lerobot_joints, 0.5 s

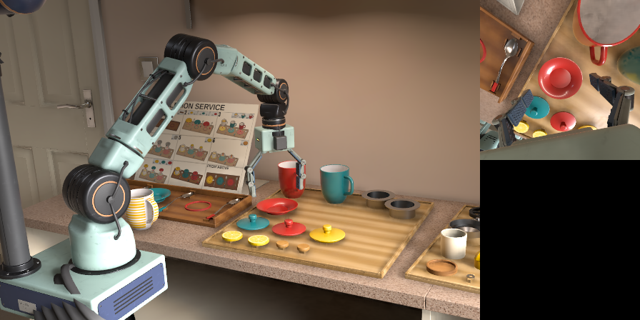R joints 20 42 15 76 -11 64 -53, 607 -107 869, -1 0 -100, 76 -65 -1, 129. Torso joints 259. Base. Camera -829 -866 1411, 82 50 -27, 50 -86 -6
{"j1.pos": 19.7, "j2.pos": 42.3, "j3.pos": 14.9, "j4.pos": 76.1, "j5.pos": -11.1, "j6.pos": 63.7, "j7.pos": -52.9, "grip.pos": 93, "t1.pos": 258.8, "forward.pos": 0.0, "left.pos": 0.0, "turn_left.pos": 0.0}

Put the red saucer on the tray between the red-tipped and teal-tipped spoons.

{"j1.pos": 19.4, "j2.pos": 45.2, "j3.pos": 14.3, "j4.pos": 78.1, "j5.pos": -11.7, "j6.pos": 58.7, "j7.pos": -52.4, "grip.pos": 93, "t1.pos": 258.8, "forward.pos": 0.0, "left.pos": 0.1, "turn_left.pos": 0.0}
